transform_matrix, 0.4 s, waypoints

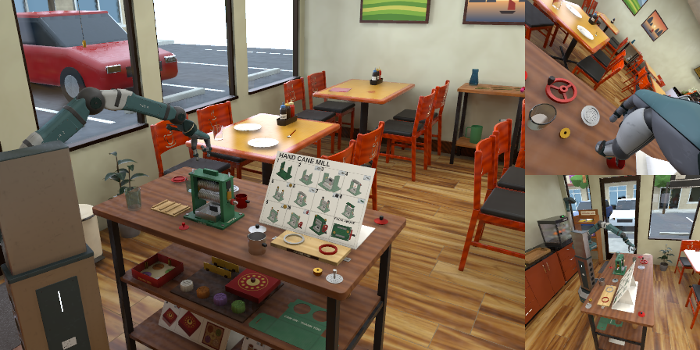R 90 -730 208, -6 -3 -100, 11 -99 2, 27, tips 15 18 124, 15 76 125, 6 43 74. Base. Camera -1636 272 878, 74 -57 -36, -62 -79 -2
matrix: 0.992 0.109 -0.063 0.090 0.107 -0.994 -0.027 -0.730 -0.065 0.020 -0.998 0.208; gripper: 0.027; thumb: 0.015 0.018 0.124; index: 0.015 0.076 0.125; middle: 0.006 0.043 0.074
base: 0.000 0.000 0.000

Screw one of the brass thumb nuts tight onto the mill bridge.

matrix: 0.997 0.074 -0.005 0.122 0.074 -0.997 -0.006 -0.745 -0.006 0.006 -1.000 0.059; index: 0.016 0.076 0.125
